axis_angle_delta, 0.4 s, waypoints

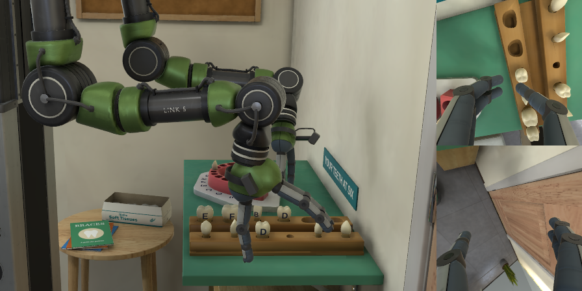R 488 -264 169, 50 -5 -87, 86 -9 50, 126, tips 0 -75 146, 12 74 147, -12 74 147. L 485 175 113, 8 0 -100, -15 -99 -1, 20, tips 0 19 145, 12 -18 147, -12 -18 147. Base. Camera 473 -1195 581, -10 96 -27, 99 11 2

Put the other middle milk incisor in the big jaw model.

right position: 0.0 -0.1 0.0; rotation: 0.96 -0.10 0.26 0.1; index: 0.0 0.0 0.0; middle: 0.0 0.0 0.0
left position: 7.8 -11.2 -1.5; rotation: 0.07 -0.01 -1.00 36.3; gripper: 2.1; thumb: 0.0 0.0 0.0; index: 0.0 0.1 0.0; middle: 0.0 -0.1 0.0
base: 0.0 0.0 0.0
